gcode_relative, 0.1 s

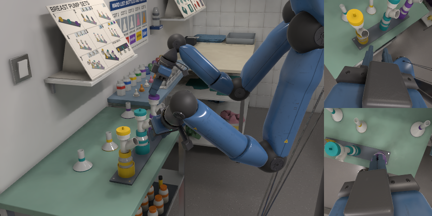R 618 -80 1024, 42 18 -89, 39 -92 -1, 5. L 489 251 1005, 50 -50 -71, -71 -71 0, 28. Base. Camera 190 1126 1485, 28 -88 -39, -95 -30 -2

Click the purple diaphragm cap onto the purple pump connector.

T1 G91 G1 X0.2 Y0.1 Z-2.6 A0.0 B0.0 C0.0 S0.1
